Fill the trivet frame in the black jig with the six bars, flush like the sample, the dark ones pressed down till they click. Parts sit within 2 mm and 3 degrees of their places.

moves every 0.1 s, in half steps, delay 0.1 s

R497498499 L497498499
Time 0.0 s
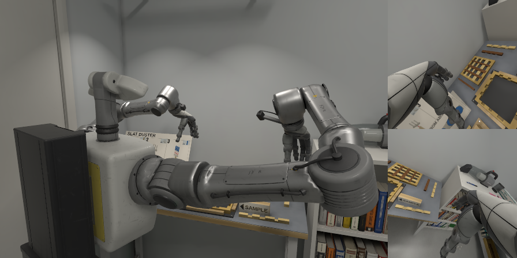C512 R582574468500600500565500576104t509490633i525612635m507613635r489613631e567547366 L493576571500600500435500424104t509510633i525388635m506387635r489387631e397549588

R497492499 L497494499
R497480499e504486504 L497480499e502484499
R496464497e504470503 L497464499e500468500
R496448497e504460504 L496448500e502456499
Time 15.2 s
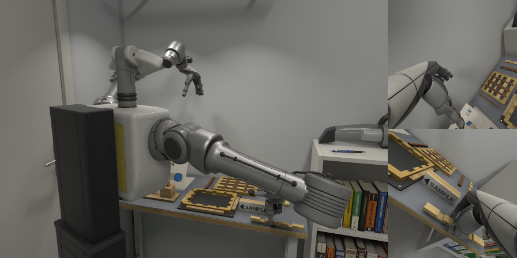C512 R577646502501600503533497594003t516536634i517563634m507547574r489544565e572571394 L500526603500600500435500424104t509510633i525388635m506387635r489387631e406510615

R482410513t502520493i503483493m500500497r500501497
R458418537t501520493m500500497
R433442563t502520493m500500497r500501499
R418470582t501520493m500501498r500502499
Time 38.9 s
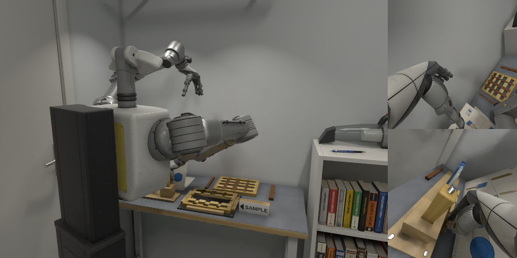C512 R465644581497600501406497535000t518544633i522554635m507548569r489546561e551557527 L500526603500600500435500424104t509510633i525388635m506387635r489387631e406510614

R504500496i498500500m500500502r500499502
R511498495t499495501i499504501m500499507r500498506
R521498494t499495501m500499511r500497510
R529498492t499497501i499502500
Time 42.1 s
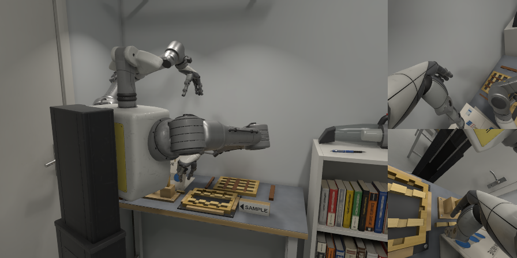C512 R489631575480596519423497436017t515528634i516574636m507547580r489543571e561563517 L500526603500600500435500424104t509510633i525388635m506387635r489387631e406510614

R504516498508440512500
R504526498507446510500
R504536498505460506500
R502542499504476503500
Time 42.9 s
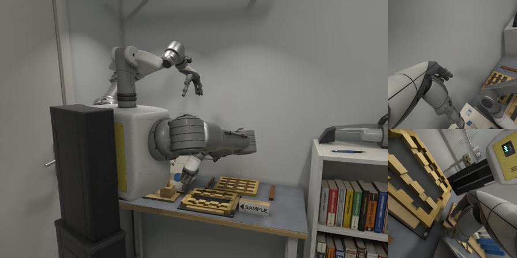C512 R490640575462592511467497406017t515527634i516574636m507547580r489543571e551570524 L500526603500600500435500424104t509510633i525388635m506387635r489387631e406510614

R496500497t500501500i500498500
R495504498500498500500t501504500i500495500
R492506497
R494504496i500495500
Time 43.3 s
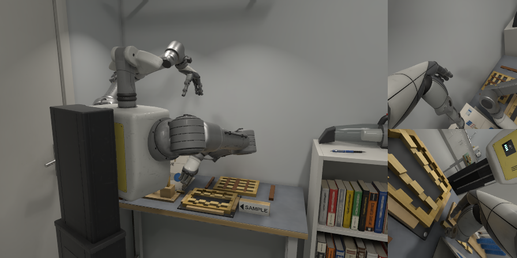C512 R489640575462592511467497406015t515528634i516572636m507547580r489543571e550570524 L500526603500600500435500424104t509510633i525388635m506387635r489387631e406510614

R494504496502500499500t500503501i500495500
R494504496i500495500
R494504496502498499500t501503500i501495500
R494504496t501505500i501495500
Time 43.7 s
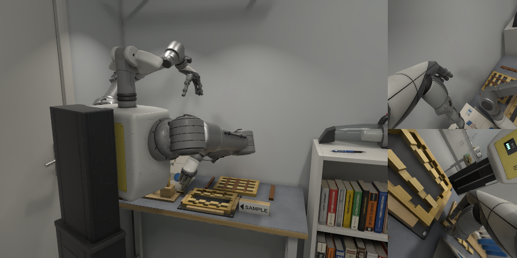C512 R488641575462592511468498405008t516532635i517566636m507547580r489543571e550571524 L500526603500600500435500424104t509510633i525388635m506387635r489387631e406510614

R493504499t501506500i501495500
R492504497i501495500
R496504496t501505500i501494500
R498506496t501505500i500494500
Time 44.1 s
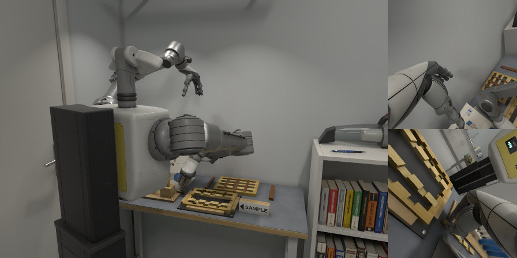C512 R487643575462592511468498405000t516538635i518560636m507547580r489543571e548572525 L500526603500600500435500424104t509510633i525388635m506387635r489387631e406510614

R501506497t501505500i500496499
R501504497t501505500
R501502497t500504499i500496499
Rt501508497i502490497m500500498r500501498
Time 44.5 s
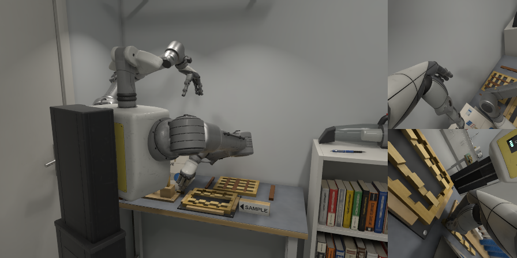C512 R486644575462592511468498405000t517542635i518556636m507547580r489543571e548573525 L500526603500600500435500424104t509510633i525388635m506387635r489387631e406510614

R504500496t501511496i502488496m500500496r500500497
R511500495t501512495i502487495r500500497
R517498494t501513496m500500497r500500497
R519498493t501513495i502487495m500500497r500500497
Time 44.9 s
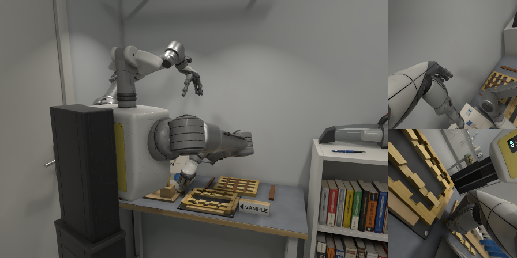C512 R487644575462592511468498405000t517543634i518554635m507547576r489543568e549573525 L499526603500600500435500424104t509510633i525388635m506387635r489387631e406510614

R519500493t501514495m500500497r500500497
R517500494t501514495i502486495m500500497r500501497
R511498495t501514495m500500497r500501497
Rt502514495m500500497r500501497
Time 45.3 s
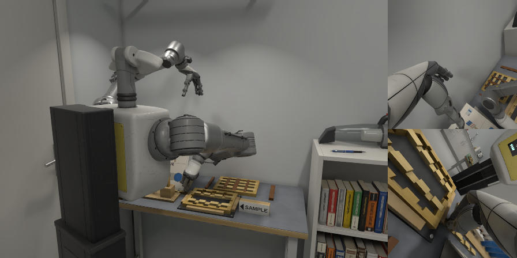C512 R491644574462592511468498405000t517544634i518554635m507547573r489544565e551572523 L500526603500600500435500424104t509510633i525388635m506387635r489387631e406510614

R499492498t501506499i501497499m500501498r500501499
R499486498m500500501r500501501
R501486497t500501499i500503500m500500504r500500503
R501490497t499493499i498513502m500500506r500499506
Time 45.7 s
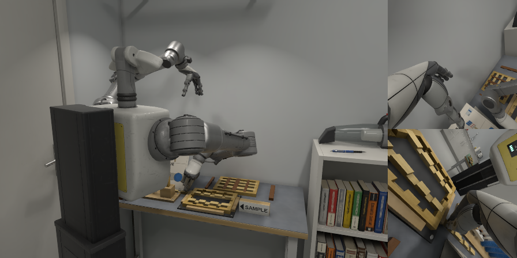C512 R492643574462592511468498405000t517542635i518554635m507548570r489545563e551572523 L500526603500600500435500424104t509510633i525388635m506387635r489387631e406510614

R497496499t498487499i498518501m500500508r500498507
R494498501500498500500i498518501r500499506
R491500500498498501500t499492500i499515500
R491500500i499505499
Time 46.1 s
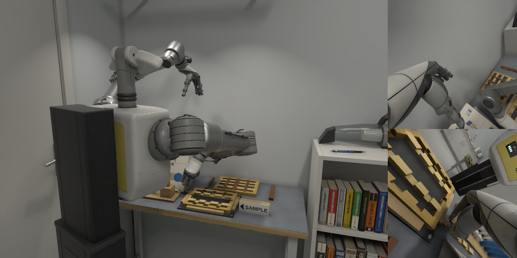C512 R491642574462592511468498405006t516534634i517565637m507547578r489543569e551571523 L500526603500600500435500424104t509510633i525388635m506387635r489387631e406510614

hold
R499500498t500499500
hold
hold
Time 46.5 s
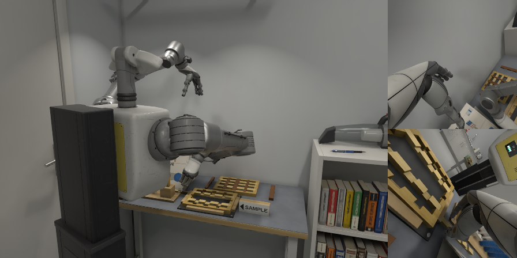C512 R490643575462592510469497405015t515528634i516572636m507547580r489544571e550572524 L500526603500600500435500424104t509510633i525388635m506387635r489387631e406510614

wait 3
R497506499
R496514502
R497518499
R499514498t500502500i500497500
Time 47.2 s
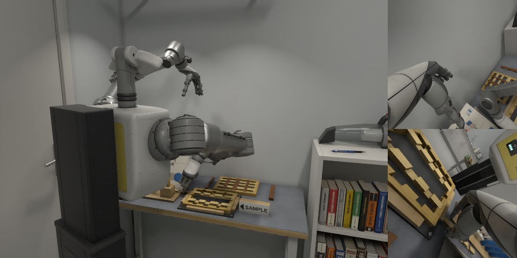C512 R490645575462592510469497405016t515528634i516572636m507547580r489544571e549573525 L500526603500600500435500424104t509510633i525388635m506387635r489387631e406510614

R501510497t501505500i501494500
R501506497i501494500
R500504496t501504500i501493500
Rt500504500i500494500
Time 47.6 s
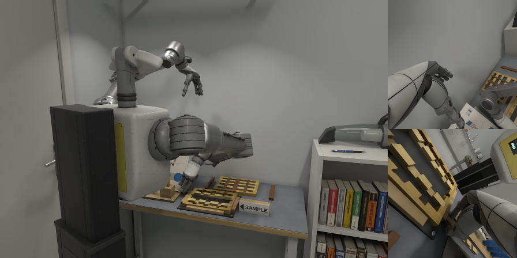C512 R489647575462592510469497405008t516533634i517567636m507547580r489544571e548574525 L500526603500600500435500424104t509510633i525388635m506387635r489387631e406510614

Rt500504500i500494500
Rt501504500i501493499
Rt501505500i501493500
Rt500505499i501494498
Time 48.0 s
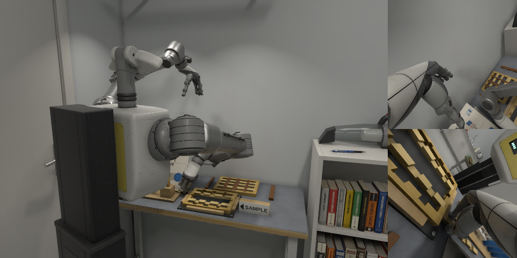C512 R489647575462592510469497405003t516535635i517561636m507547580r489544571e548574525 L500526603500600500435500424104t509510633i525388635m506387635r489387631e406510614

Rt501512496i502488495m500500497r500500497
Rt502519493i503482492
R501498497t501516495i502486495m500500496r500500497
R501486497t501509497i501493497m500500497r500500497
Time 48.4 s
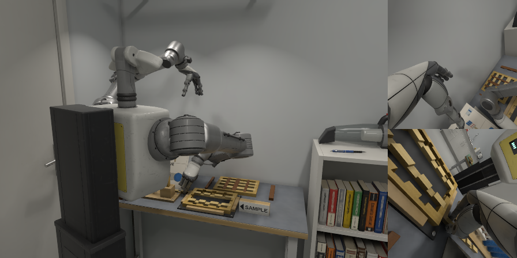C512 R489647575462592510469497405002t516536634i517559635m507547577r489544569e548574525 L500526603500600500435500424104t509510633i525388635m506387635r489387631e406510614

R501472497t500508497m500500497r500500497
R504452496t501508497m500500497r500500497
R513442491t501508498m500500497r500501497
R533444486
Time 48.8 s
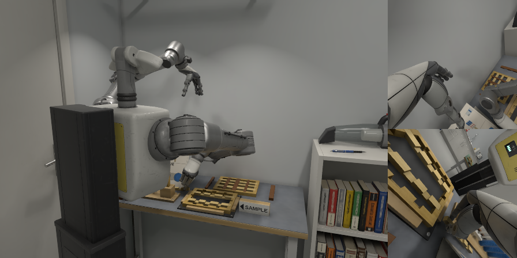C512 R490641575462592510469498405002t516536634i517560635m507548574r489544565e550571524 L500526603500600500435500424104t509510633i525388635m506387635r489387631e406510614

R554456478t501510497i502490497m500500497r500501497
R566472471t501513496i502488496m500500497r500501497
R571486469498502501500t501515496i502487496m500500497
R571494464498504501500t501512497i502488496m500501497r500501498
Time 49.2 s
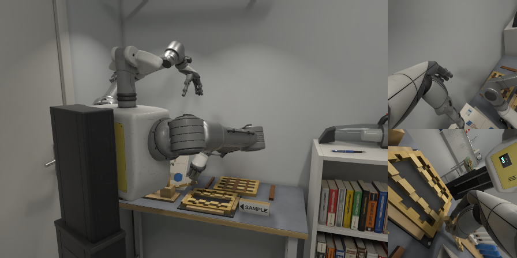C512 R501633571462592510469498405002t516536634i518560635m507548570r489545561e558565519 L500526603500600500435500424104t509510633i525388635m506387635r489387631e406510614

R571496462500506500500t501510498i502490497r500501499
R567498455500508500500t501508498i502492497
R562498451498514501500i501492497
R554498446498522501500
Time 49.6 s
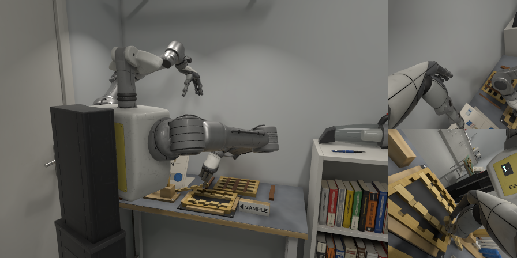C512 R515633563463592512464498407003t516536634i518560636m507549568r489546560e569564509 L500526603500600500435500424104t509510633i525388635m506387635r489387631e406510614

R545500444500526500500
R534500443500532500500
R524498445498534501500
R514498448498536501500t501510497i501491497
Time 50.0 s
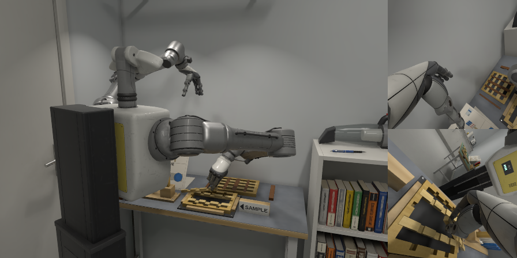C512 R524633552466592519446498416003t516536634i518560636m507549568r489546560e579563493 L500526603500600500435500424104t509510633i525388635m506387635r489387631e406510614

R510500453501538502500t501511496i501489496
R505500457501538502500t501509497i501491497
R502500459499538503500t502511496i502489496
R498500461498538501500t502513496i502487495e519492435
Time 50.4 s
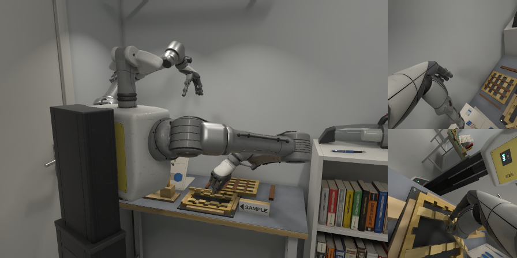C512 R526633543472592528426498433003t516536634i517560636m507549568r489546560e586563476 L500526603500600500435500424104t509510633i525388635m506387635r489387631e406510614

R496500462500538500500t502515496i503486495
R495500462501538502500t502517495i503484494
R493502463501538502500t502519494i503482493
R492502466501536502500t502518494
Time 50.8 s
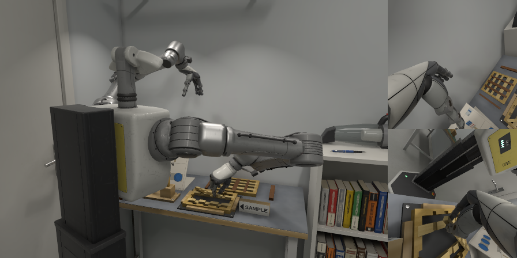C512 R526633537480592533412497453002t516537634i518560636m507549568r489546560e590562462 L500526603500600500435500424104t509510633i525388635m506387635r489387631e406510614

R494502470501532502500t502518494
R495502478501526502500t502515495i503485494
R496504484500518500500t502509497i502490496
Rt501508498i501492497
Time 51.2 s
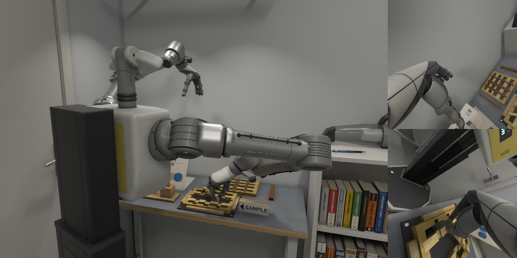C512 R525634531488592538403497476002t516537634i518560636m507549568r489546560e591560451 L500526603500600500435500424104t509510633i525388635m506387635r489387631e406510614

R496500497500502500500
hold
Ri501492498
hold
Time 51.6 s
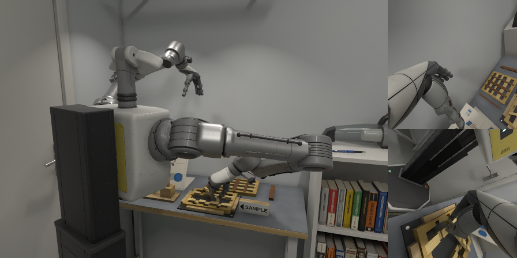C512 R525634530489592538402497479003t516536634i517560635m507549568r489546560e591560449 L500526603500600500435500424104t509510633i525388635m506387635r489387631e406510614

R499498498
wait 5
R497500499
hold
hold
R498498501
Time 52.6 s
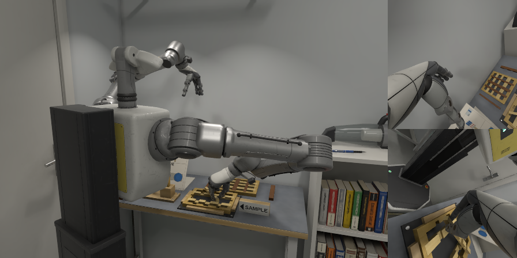C512 R525635530489592538402497478003t516536634i517561636m507549568r489546560e591560449 L500526603500600500435500424104t509510633i525388635m506387635r489387631e406510614

hold
R497500499
R499506498
R499512498
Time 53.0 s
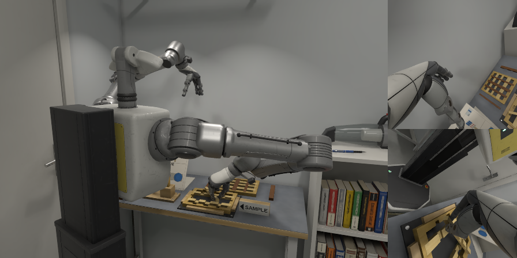C512 R524635530489592538402497478003t516536634i517561636m507549568r489546560e591560449 L500526603500600500435500424104t509510633i525388635m506387635r489387631e406510614

R499520498
R497522499
R497522499
R499516498
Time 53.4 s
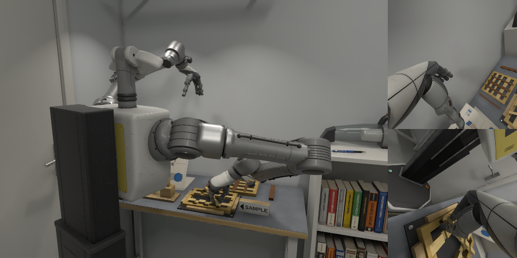C512 R524639531489592538402497478003t516536634i517561636m507549568r489546560e590563450 L500526603500600500435500424104t509510633i525388635m506387635r489387631e406510614

R499512498
R497506499
R497502499
Rt501504499i501496499
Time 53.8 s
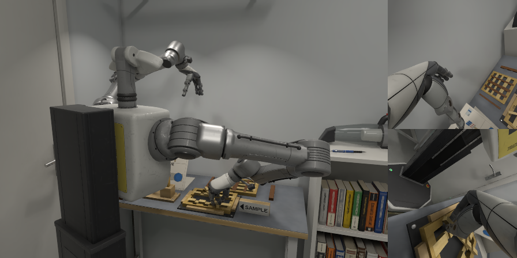C512 R525641531489592538402497478003t516536634i517560636m507549568r489546560e590565450 L500526603500600500435500424104t509510633i525388635m506387635r489387631e406510614

Rt500501500i500501500
Rt500499500
Ri500501500
Rt500500499i500502500
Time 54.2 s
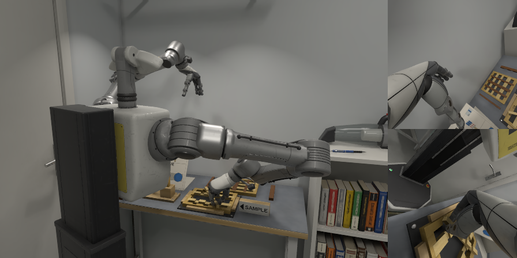C512 R525641531489592538402497478005t516534635i517561636m507549568r489546560e590565450 L500526603500600500435500424104t509510633i525388635m506387635r489387631e406510614

Rt500499499i500503500
Rt499496500i499507500m500500501
Rt498492500i498514500m500501504r500498505
Rt499492500i498517499m500498507r500499506
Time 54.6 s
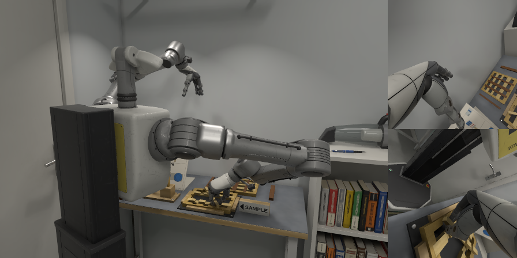C512 R525641531489592538402497478008t515532634i517563635m507549568r489546560e590565450 L500526603500600500435500424104t509510633i525388635m506387635r489387631e406510614

Rt500496500i499514499m500499504r500500507
Rt500501500i500506500m499499507r500499506
Ri500497501m499500506
Ri500495501r500498503
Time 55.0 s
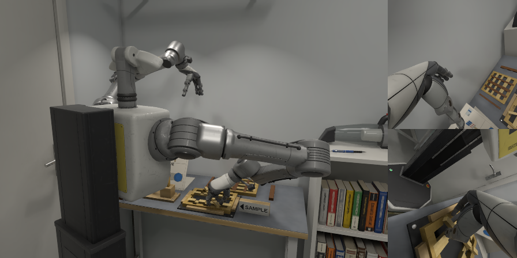C512 R525641531489592538402497478021t515527634i516579635m507547576r489544569e590565450 L500526603500600500435500424104t509510633i525388635m506387635r489387631e406510614

Ri500495500
Ri500496500r500500501
Ri500497500m500500501
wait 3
Ri500498499
hold
hold
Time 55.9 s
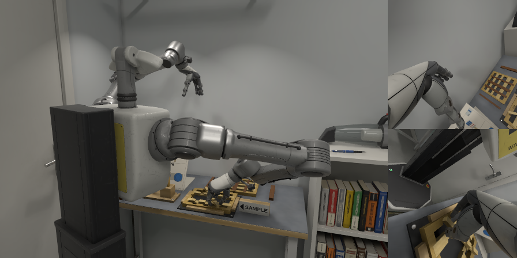C512 R525641531489592538402497478016t515528634i516573635m507547580r489544571e590565450 L500526603500600500435500424104t509510633i525388635m506387635r489387631e406510614

Ri500500501
hold
Ri500501500
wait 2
R496498511493500499500
R494494523485500496500
R490492543474498493500
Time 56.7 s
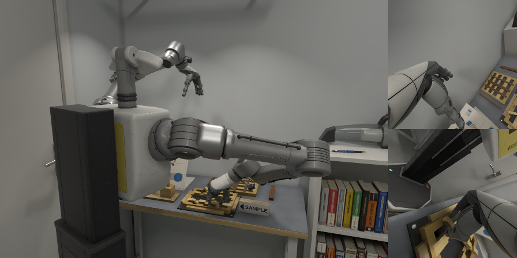C512 R525641531489592537402497479016t515528634i517573635m507547580r489544571e590565451 L500526603500600500435500424104t509510633i525388635m506387635r489387631e406510614

R487492558467498492500
R486494565462498492500
R486496561464498491500
R488498547471498492500
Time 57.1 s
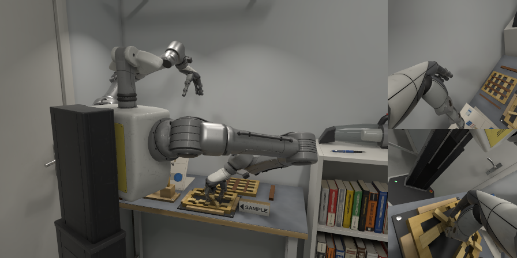C512 R523641541492599515403496478016t515528634i517573635m507547580r489544571e587562472 L500526603500600500435500424104t509510633i525388635m506387635r489387631e406510614

R491500531480498492500t500501500
R496502515489500496500t501505500i500497500
R498502505
Ri500497500
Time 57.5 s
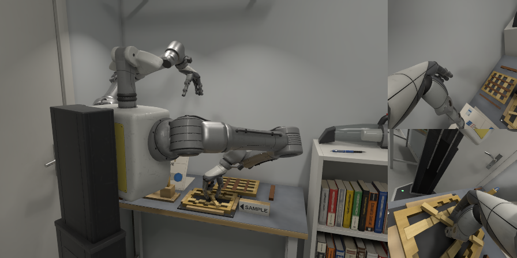C512 R521641548496600499403496477014t515529634i517573635m507547580r489544571e582561487 L500526603500600500435500424104t509510633i525388635m506387635r489387631e406510614

Rt501504500i500496500
hold
Rt501503500i500496500
Rt501503500i500496500
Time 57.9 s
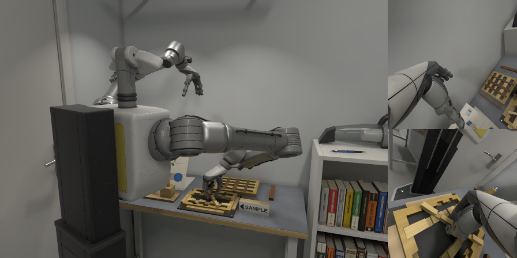C512 R521641548496600499403496478007t516535634i517568635m507547580r489544571e582562487 L500526603500600500435500424104t509510633i525388635m506387635r489387631e406510614

Rt501503500i500496500
Rt500503500i500496500
Rt500501500i500496500
Rt500505498i501494498
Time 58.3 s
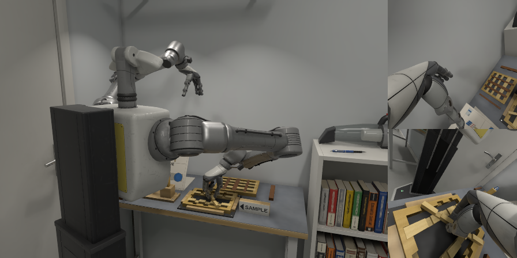C512 R521641548496600499403496478002t516538634i517565636m507547580r489544571e582562487 L500526603500600500435500424104t509510633i525388635m506387635r489387631e406510614

Rt501512496i502488496m500500497r500500497
Rt502518493i503484493
Rt502518494m500500496r500500497
Rt502518494i503484494m500500497r500500497
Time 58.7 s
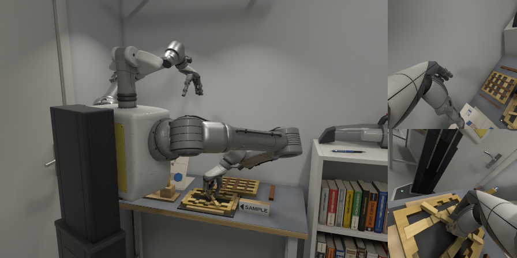C512 R521641548496600499403496478000t517539634i517562635m507547577r489544568e582562487 L500526603500600500435500424104t509510633i525388635m506387635r489387631e406510614

R499496498t502517494m500500497r500500497
R499480498500496500500t501517494m500500497r500500497
R499462498500490500500t501517494m500500497r500501497
R501458502500472500500t501517494m500500497r500501497
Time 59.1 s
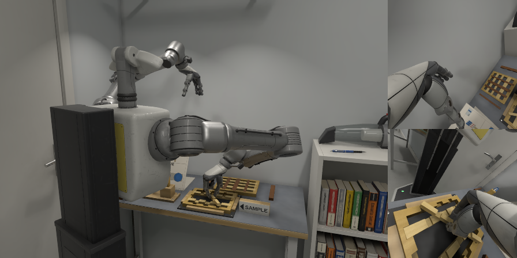C512 R521640548496600499403496477000t517539634i518563635m507547574r489544565e582561487 L500526603500600500435500424104t509510633i525388635m506387635r489387631e406510614

R504466503500456500500t502517494m500500497r500501497
R503480505499446498500t502517494m500500497
R505492506499444498500t502517494m500500497r500501498
R503498505499444498500t502517494m500501497
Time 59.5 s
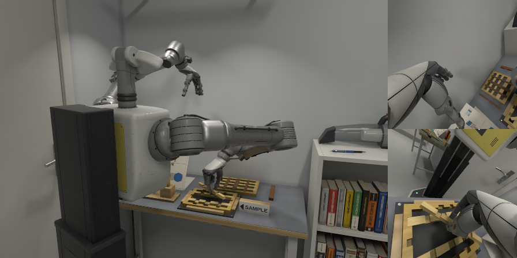C512 R522633549497600499415496448000t517539634i518563635m507548570r489545562e580557494 L500526603500600500435500424104t509510633i525388635m506387635r489387631e406510614

R504500504499446498500t502516494r500502499
R503500505499446498500t502516494
R504500504500448500500t502516494
R504504503500452500500t502516494
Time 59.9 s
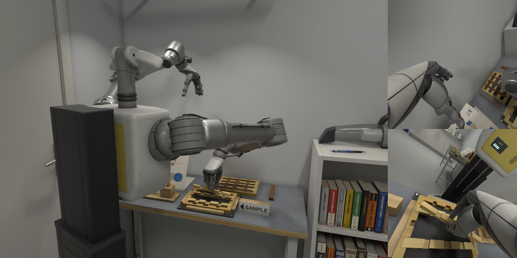C512 R523633550497600497440496420000t517539634i518563635m507549568r489547560e574556504 L500526603500600500435500424104t509510633i525388635m506387635r489387631e406510614

R504512503499456498500t502516494
R501522502501464497500t502516494i502483493
R500528500501478497500
R501522497499490498500
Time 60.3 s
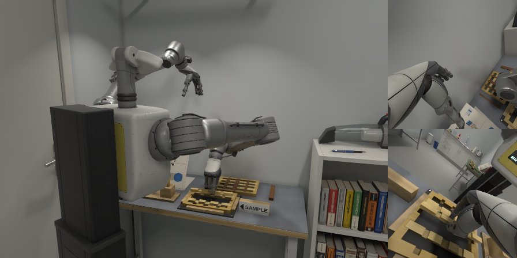C512 R524637551498600497465497406000t517539634i518563635m507549568r489547560e569556511 L500526603500600500435500424104t509510633i525388635m506387635r489387631e406510614

R501510497500496500500
hold
hold
hold
hold
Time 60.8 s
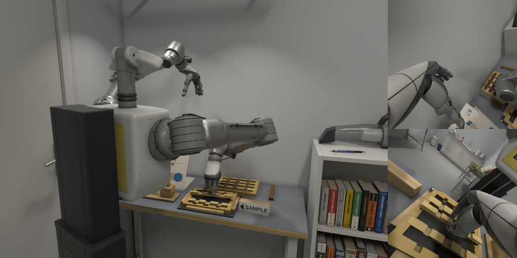C512 R524639551499600497468496405000t517539634i517563635m507549568r489547560e567557512 L500526603500600500435500424104t509510633i525388635m506387635r489387631e406510614

hold
R501498497
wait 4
R500498496499502498500
R500502496501504497500
R498506496
